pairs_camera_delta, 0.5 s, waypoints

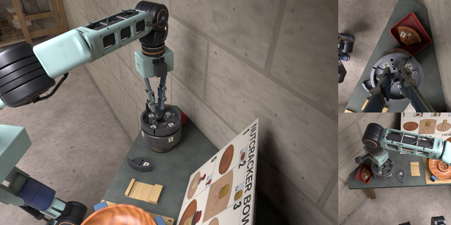R -39 -27 879, 2 78 63, 89 -30 34, 17. Base. Camera 674, -1 -78 -62

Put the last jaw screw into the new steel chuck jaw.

position x=+20 y=-52 z=+48 rotation rx=+0.5 ry=+27.7 rz=+23.2 | base forward=+0 left=+0 turn_left=+0.0
